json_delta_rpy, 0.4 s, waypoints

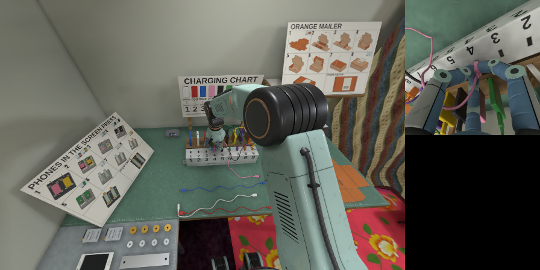R 531 74 107, -2 -8 -100, 88 47 -5, 2, tips 0 -2 145, 15 8 143, -5 6 146. Base. Camera 54 201 695, 70 -8 -71, -12 -99 0

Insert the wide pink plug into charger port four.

{"arm": {"position": {"x": -0.4, "y": 0.0, "z": -6.8}, "rotation": {"roll": 0.1, "pitch": 0.3, "yaw": -3.4}, "grip": 0.19, "thumb": {"thumb_x": 0.0, "thumb_y": 23.7, "thumb_z": -16.9}, "index": {"index_x": -25.7, "index_y": -14.8, "index_z": -18.7}, "middle": {"middle_x": 30.8, "middle_y": -21.0, "middle_z": -29.9}}, "base": {"forward": 0.0, "left": 0.2, "turn_left": 0.0}}
